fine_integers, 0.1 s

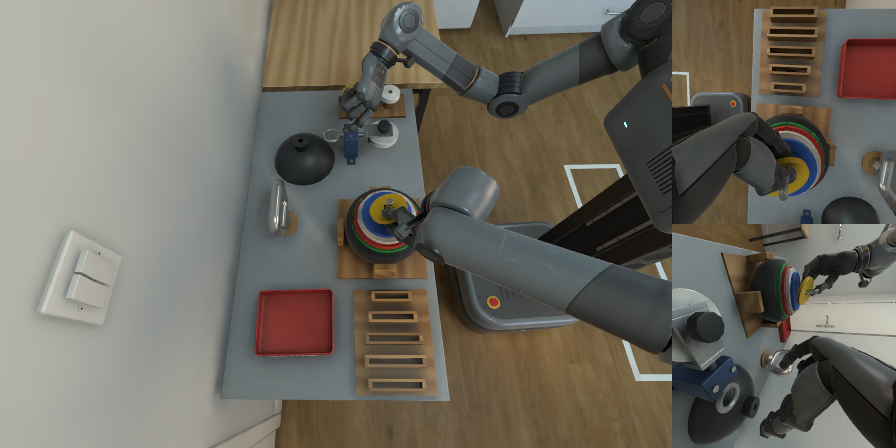R 676 -232 160, 74 -2 -67, 3 100 0, 51, tips 17 -2 124, 27 88 125, 6 44 75, -13 41 67. L 603 58 165, 51 -64 -57, 37 -44 82, 8, tips 17 -32 123, 24 -57 125, 6 -57 125, -13 -57 121. Camera 707 340 774, 1 -42 -91, -100 6 -4
67555,-23245,15981,323,23082,-130,5124,1699,-153,12401,2733,8820,12520,560,4421,7535,-1313,4058,6709,60277,5794,16461,20779,7423,3686,805,1733,-3246,12325,2439,-5720,12513,560,-5681,12524,-1342,-5652,12091

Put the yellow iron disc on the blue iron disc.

70384,-23334,14762,326,23062,-145,4592,1699,47,12401,2733,8520,12520,560,4416,7568,-1296,4005,6745,59985,5941,16744,20758,7411,3653,1098,1733,-3046,12225,2433,-5854,12419,560,-5881,12424,-1331,-5821,12077
